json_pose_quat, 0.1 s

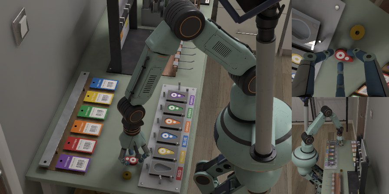R 344 231 825, 0 0 -100, 100 -7 0, 40, tips 0 -28 146, 24 14 147, -24 14 147. Base. Camera 87 1254 2121, 15 -71 -68, -98 -20 0
{"arm": {"position": [0.344, 0.231, 0.825], "rotation": [0.001, -0.733, -0.681, 0.001], "gripper": 0.040, "thumb": [0.000, -0.028, 0.146], "index": [0.024, 0.014, 0.147], "middle": [-0.024, 0.014, 0.147]}, "base": [0.000, 0.000, 0.000]}

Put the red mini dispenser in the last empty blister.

{"arm": {"position": [0.344, 0.231, 0.817], "rotation": [0.002, -0.732, -0.681, 0.002]}}
